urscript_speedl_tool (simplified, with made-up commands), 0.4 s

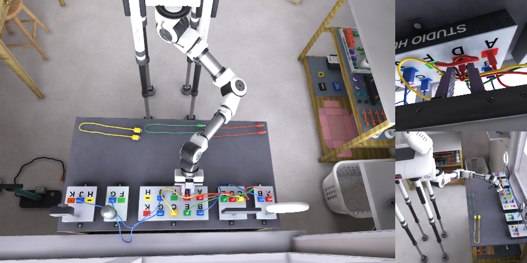R 73 1125 194, 0 85 -53, 100 0 1, 23. Base. Camera 1980, 9 92 39, 99 -10 0

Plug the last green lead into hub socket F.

speedl(in_tool([-0.007, 0.000, -0.062, -0.02, 0.02, 0.01]), a=5)
rq_move(202)
set_base([0.000, 0.000, 0.000])
